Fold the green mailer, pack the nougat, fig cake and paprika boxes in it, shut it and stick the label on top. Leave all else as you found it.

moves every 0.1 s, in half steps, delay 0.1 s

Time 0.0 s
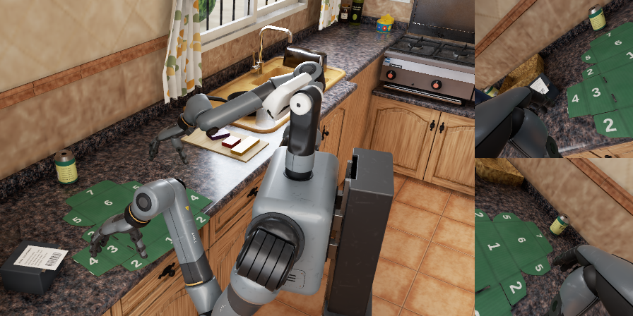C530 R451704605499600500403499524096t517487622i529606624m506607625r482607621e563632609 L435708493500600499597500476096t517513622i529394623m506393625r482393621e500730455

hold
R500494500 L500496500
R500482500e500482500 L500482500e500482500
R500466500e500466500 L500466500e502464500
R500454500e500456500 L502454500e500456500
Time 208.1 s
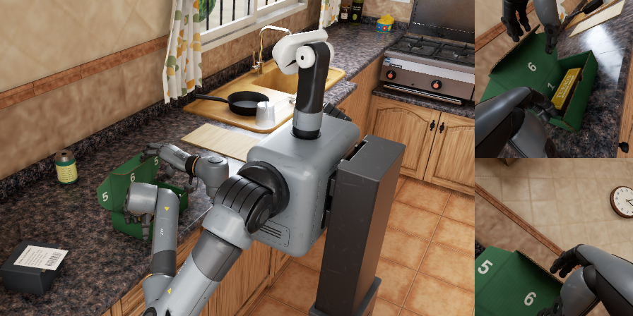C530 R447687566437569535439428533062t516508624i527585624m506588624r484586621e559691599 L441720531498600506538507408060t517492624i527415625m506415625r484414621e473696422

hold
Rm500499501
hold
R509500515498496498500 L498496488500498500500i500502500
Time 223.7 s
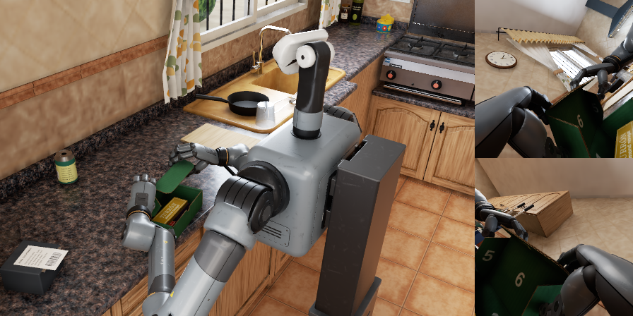C530 R461702585414547481458413473044t516518624i527580625m506575624r485571621e595671609 L444703546482559579494579440047t516485624i526421625m506420625r485421621e476689411

R505522503505494507500e491500504 L507520503499506506500
R506520501506494509500 L508518500500506508500
R506520501506494509500 L510518500500506508500t502501500
R504516501505494507500 L506516501499506506500
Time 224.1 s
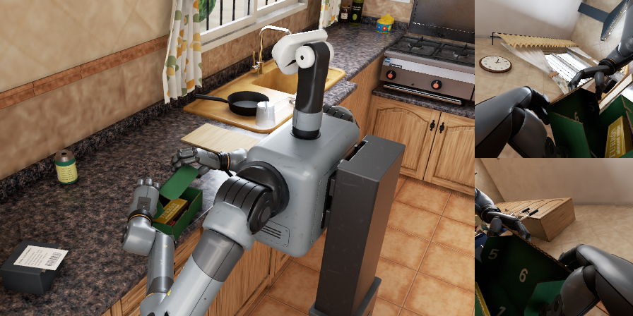C530 R463706585412544479464412468042t517518624i526578625m506575624r485571621e593671610 L445707546482558579486578439047t516484624i526421625m506420625r485421621e475688410

R502510502503496504500 L502510502t502502500
hold
hold
hold
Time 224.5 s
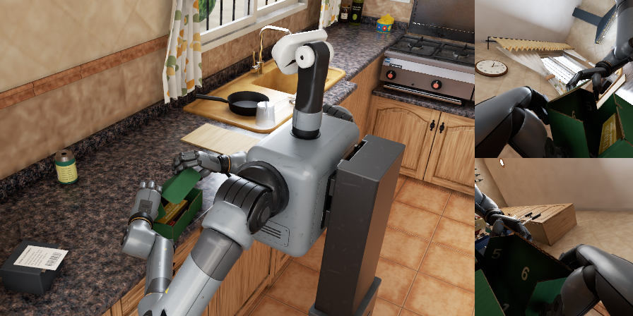C530 R463708585412542478466412466042t517518624i526578625m506575624r485571621e592671610 L446709546483558579484578439049t517486623i526421625m506420625r485421621e474687410

R503484516498506492500i500499500
R508470529496512482500i500499500
R511472522495516475500t500499500i500501500m500501500r500501500
R509482506494518471500t500498500i500503500m500502500r500502500 L502502502
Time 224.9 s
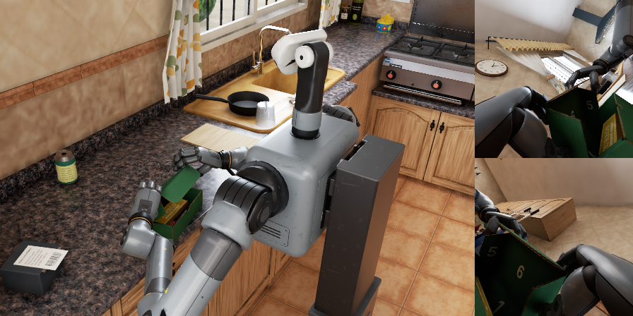C530 R465704590416552484454416471042t517518624i526577625m506575624r485571621e597666610 L446709546483558580484578439049t517486623i526421625m506420625r485421621e474687410

R507488496494518469500t500494500i501506500m500506500r499509500
R507488493496516468500t500489500i501511500m500511500r499513500
R511488496496516470500t500485500i501515500m500515500r499515501e529634388
R515490505496520468500t500484500i501515500m500516500r498517500
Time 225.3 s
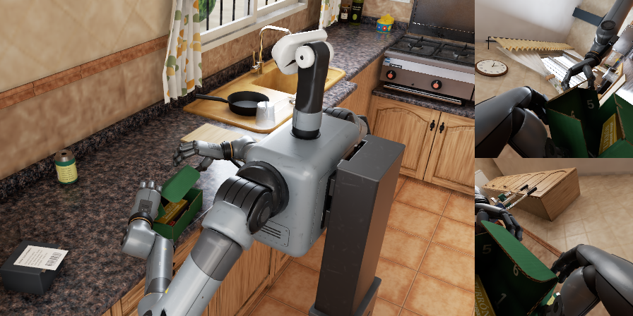C530 R466702589427568490435427480057t517510624i527585625m506583624r484581621e606684595 L446709546483558580484578439049t517486623i527421625m506420625r485421621e474687411

R512492508496522468500i501508500r499513500
R507492507496520468500
R507492503496520468500t500499500
R509490502496520468500
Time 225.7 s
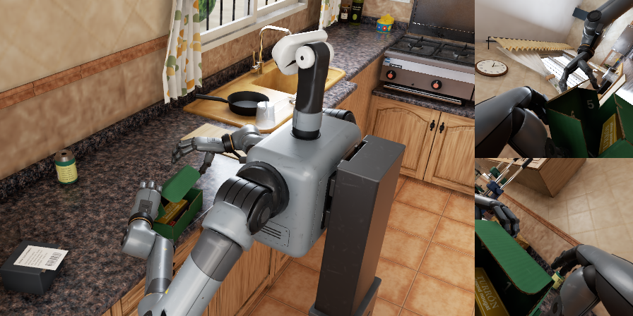C530 R469700590446584498416446495083t516497624i528596625m506596624r483596621e601697583 L446709546483558580484578440049t517486623i527421625m506420625r485421621e474688411

R508490500494520469500 Lt500499500
R506492501494520469500
R506492501496518468500
R506492501496518468500
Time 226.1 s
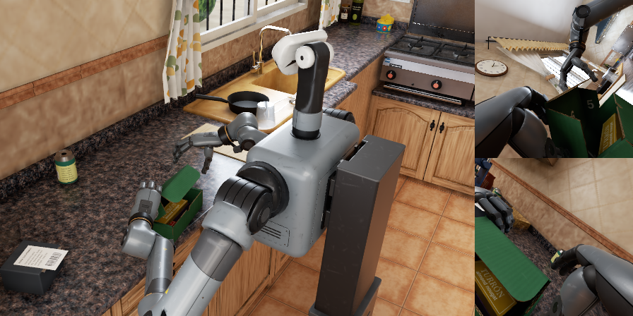C530 R472699590464593500407464509083t517497624i528596625m506596624r483596621e592699586 L446709546483558580484578439049t517486623i527421625m506420625r485421621e474688411

R506492501496520468500e443496530
R506492499495520466500t500499500i500501500e438494529
R505492495493518467500t500503500i500498500m500498500
R502494491494518469500t500501500i500499500m500499500
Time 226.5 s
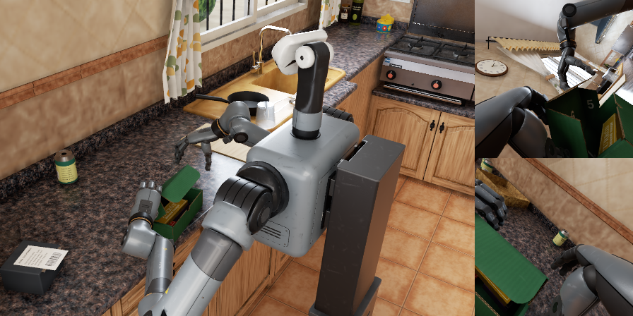C530 R474697590491600499404491525083t516497624i528596625m506596624r483596621e579698592 L446709546483558580484578439049t517486623i527421625m506420625r485421621e474687411

R498494478496518470500t500504500i500498500m500498500
R490494461497516474500t500500499r500499500
R476498433497508484500t500503500i500498500m500498500r500498500
R466502411499502494500t500510501i500494500m500496500r500496500
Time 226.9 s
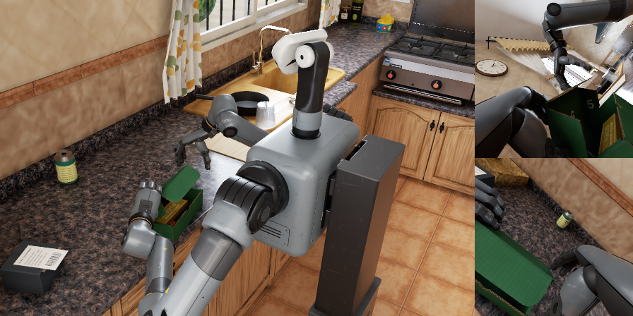C530 R473696583508600497407508536078t517500624i528594625m506595624r483596621e563696594 L446709546483558579484578439049t517486623i527421625m506420625r485421621e474687411

R464502401t500501500i500501500m500499500
R465504405t500508500i500497500m500497500r500495500
R472510432t500498499r500499500
R482518463t500502500i500498500r500495500
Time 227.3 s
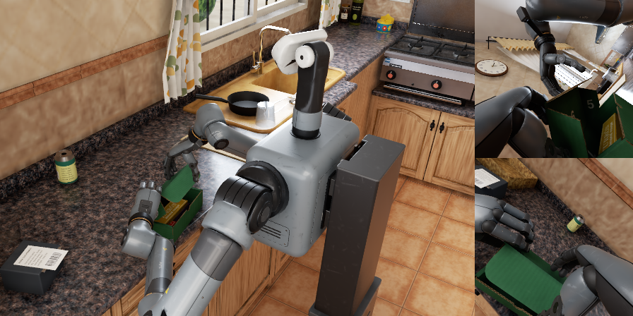C530 R465697563509600497407510536069t517506624i528592625m506592624r483591621e551697590 L446709546483558580484578440049t517486623i527420625m506420625r485421621e474687411

R489524488t501512500i499492500m500494500 Lt501499501
R494524499t500501500i500501500m500496500
Rt500504500i500498500m500499500r500497500
Rt500495500i500500499m500499501r500499500 Lt500498500
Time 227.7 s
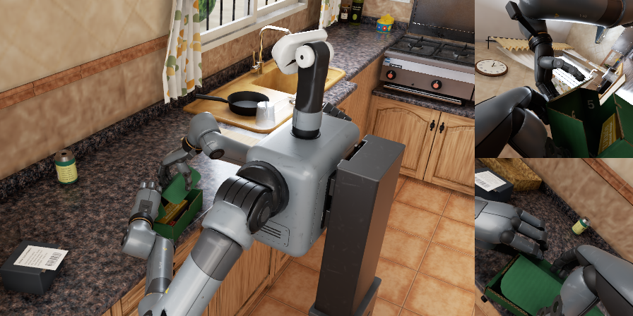C530 R463701560508600497407509536061t517510624i527589625m506588624r484587621e551698589 L446709546483558579484578439050t517487624i526421625m506420625r485421621e474687411

R502506502i500498500
R502504502i500498500 Lt500497499
Rm500498500
Rm500498500 Lt499497499
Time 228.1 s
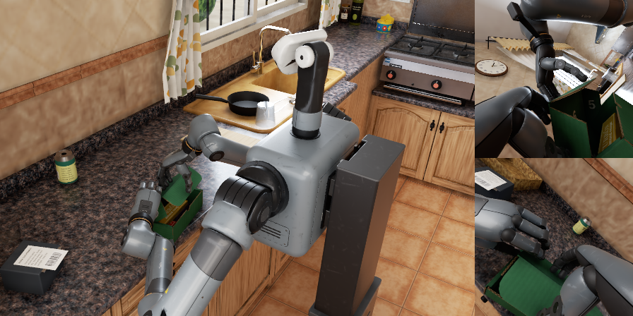C530 R463702560508600497407509535063t517508624i527587625m506588625r484586621e551698589 L446709546483558579484578439049t517487624i526421625m506420625r485421621e474687411

Rm500497500 L493496495498498500500t499504500i501494500m500494500r499494500
L481490486494498499500t499511500i501488500m500489500r499488500
Ri500499500 L474492485485496495500t500506500i500495500m500495500r500495500
L476500495475492489500t500508500i501494500m500494500r499494499
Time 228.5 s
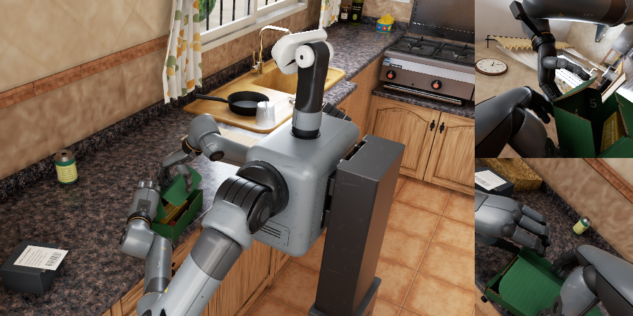C530 R463702560508600496407509535063t517508624i527587625m506588625r484586621e551698589 L442708544482563576486575435065t516494624i527412625m506412625r484412622e471684409

L478508504467490486500t500505500i500496500m500495500r500496499
Ri500499500m500497500 L480512510465490487500
L480512510465488487500i500497500r500497500
L481512508464488485500
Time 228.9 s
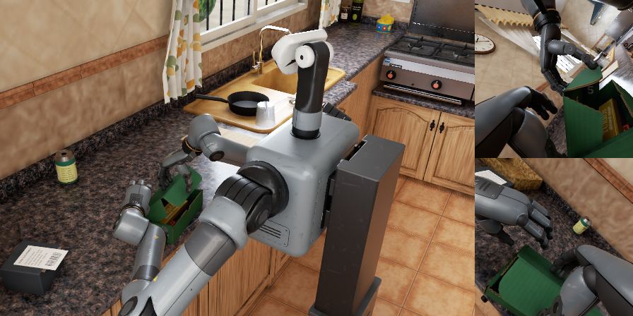C530 R463702560508600496407509535063t517508624i527587625m506587625r484586621e551698589 L438710545484579559497560420073t516498624i528409625m506408625r483408621e462677412

Ri500499500m500496499 L481510508464490485500
L482510510465490487500e450464537
L480512510465490487500
L482516512465490487500
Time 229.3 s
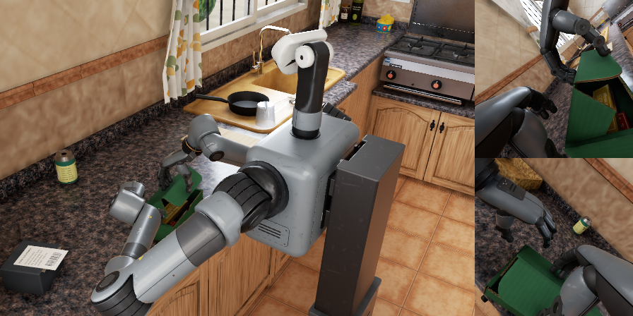C530 R463702560509600496407509535062t517508624i527586625m506586624r484586621e551698589 L434714546490593535510536407074t516499624i528408625m506407625r483407621e451669419

L482528512467490488500
Ri500501500 L489550515471492489500
L498562513480494492500
Rm500498500 L508558509491496496500
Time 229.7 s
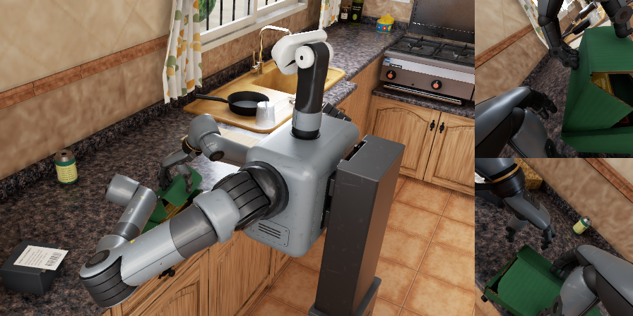C530 R463702560509600496407509535062t517508624i527586625m506586624r484586621e551698589 L431722548497599513519513403074t516499624i528408625m506407625r483407621e446669430

L511542502
Rm500498501 L508520498
Rm500498501
hold
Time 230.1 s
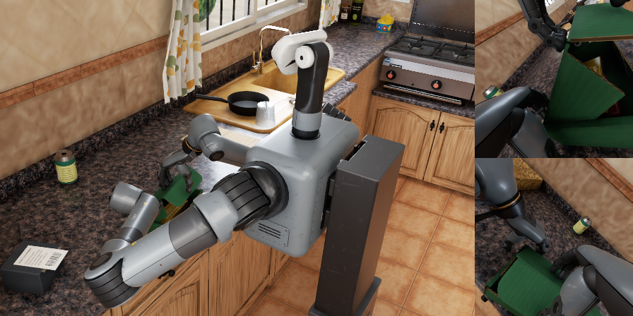C530 R463702560509600496407509535062t517508624i527587625m506586624r484586621e551698589 L432729548498599510520510403074t516499624i528408625m506407625r483407621e447673431

R500502500m500498500
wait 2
Rm500499500 L498498500
hold
L498500502
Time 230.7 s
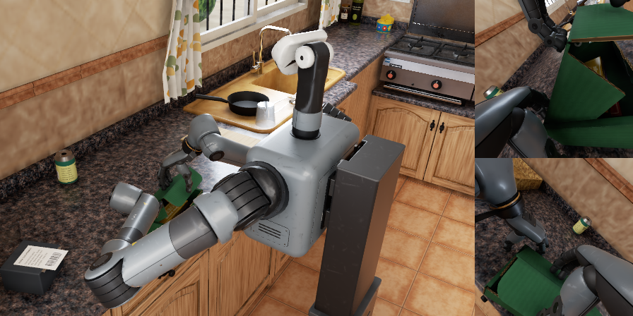C530 R463702560508600497407509535062t517508624i527587625m506586625r484586621e551698589 L432729548498599511520511403074t516499624i528408625m506407625r483407621e447672431

Rm500499500
hold
R502502500500500502500t500500499i500498500r500499500
R504510499505500513500t500501500r500495500
